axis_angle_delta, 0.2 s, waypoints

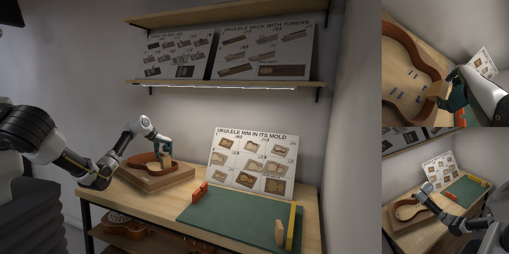R 606 -306 1017, -3 -21 -98, 87 -49 8, 29, tips 15 16 124, 15 77 125, 6 45 63, -10 43 56, -22 42 51. Base. Camera -400 -747 1414, 93 29 -21, 29 -96 0

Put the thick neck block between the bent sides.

position: -0.2 0.1 -4.0; rotation: -0.82 -0.52 0.23 3.9; gripper: 1.5; thumb: 0.1 0.9 -0.1; index: 0.0 -0.8 -0.1; middle: 0.0 0.0 0.0; ring: 0.0 -0.1 0.0; little: 0.0 0.0 0.0
base: 0.0 0.0 0.0
